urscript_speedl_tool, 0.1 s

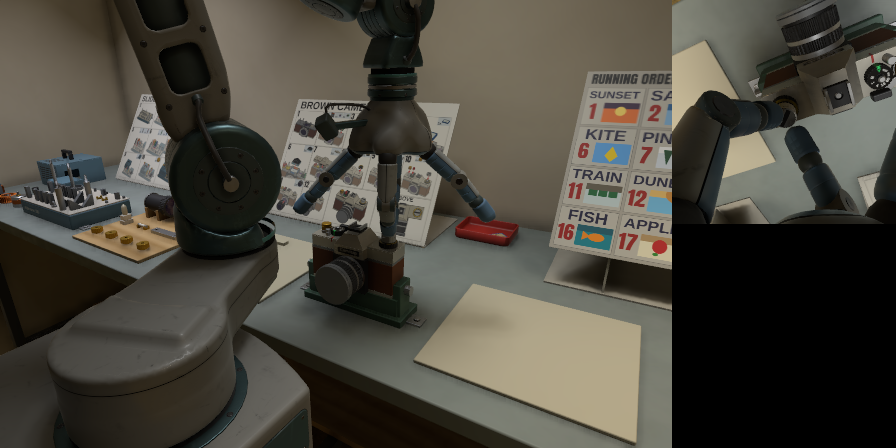R 68 202 551, 0 100 0, 20 0 98, 10, tips 0 -14 157, 124 0 138, 0 15 158, -124 0 138. Base. Camera 350, -1 35 94, 100 3 0

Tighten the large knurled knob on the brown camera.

speedl(in_tool([-0.006, -0.003, 0.007, -0.02, 0.01, -2.24]), a=5)
rq_move(239)
set_thumb([0.000, 0.000, 0.000])
set_index([0.000, 0.000, 0.000])
set_middle([0.000, 0.000, 0.000])
set_ring([0.000, 0.000, 0.000])
set_base([0.000, 0.000, 0.00])
